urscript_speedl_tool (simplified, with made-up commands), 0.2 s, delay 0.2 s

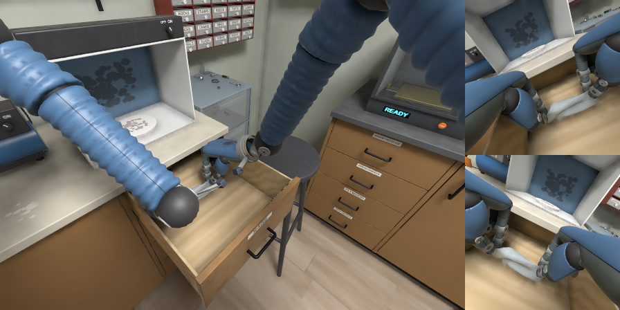R -83 581 555, -24 97 3, -71 -20 67, 0, tips 28 65 199, 31 90 202, 11 72 101, -19 69 90. L -202 582 432, -4 97 24, 71 20 -68, 0, tips 23 -60 198, 32 -81 200, 11 -72 101, -19 -69 90. Camera 1325, 0 64 77, 100 0 0

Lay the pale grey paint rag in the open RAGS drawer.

right: speedl(in_tool([-0.042, -0.139, 0.034, 0.06, 0.01, -0.02]), a=5)
right: rq_move(255)
right: set_thumb([0.000, 0.000, 0.000])
right: set_index([0.000, 0.000, 0.000])
right: set_middle([0.000, 0.000, 0.000])
right: set_ring([0.000, 0.000, 0.000])
left: speedl(in_tool([0.029, 0.136, 0.049, -0.03, 0.00, -0.01]), a=5)
left: rq_move(255)
left: set_thumb([0.007, -0.023, -0.009])
left: set_index([0.007, 0.021, -0.010])
left: set_middle([0.000, 0.000, 0.000])
left: set_ring([0.000, 0.000, 0.000])
